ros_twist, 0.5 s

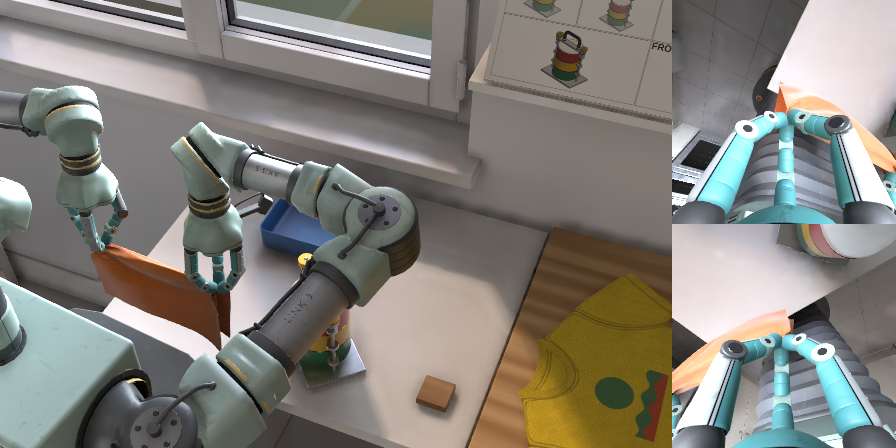R 374 -23 178, -11 -1 -99, -81 -57 10, 1, tips 0 -11 146, 5 2 147, -9 2 147. L 357 206 178, -11 -1 -99, 90 -43 -10, 0, tips 0 13 145, 2 -1 146, -9 -2 146. Base. Camera -309 -677 1205, 60 38 -70, 50 -86 -4

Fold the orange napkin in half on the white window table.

right_twist: {linear: {x: -0.090, y: -0.009, z: -0.004}, angular: {x: -0.01, y: 0.03, z: 0.00}}
right_gripper: {position: 0.023}
right_thumb: {thumb_x: 0.000, thumb_y: 0.000, thumb_z: 0.000}
right_index: {index_x: 0.000, index_y: 0.000, index_z: 0.000}
right_middle: {middle_x: 0.000, middle_y: 0.000, middle_z: 0.000}
left_twist: {linear: {x: -0.090, y: -0.009, z: -0.003}, angular: {x: 0.00, y: 0.03, z: 0.00}}
left_gripper: {position: 0.019}
left_thumb: {thumb_x: 0.000, thumb_y: 0.000, thumb_z: 0.000}
left_index: {index_x: 0.000, index_y: 0.000, index_z: 0.000}
left_middle: {middle_x: 0.000, middle_y: 0.000, middle_z: 0.000}
cmd_vel: {linear: {x: 0.000, y: 0.000}, angular: {z: 0.000}}
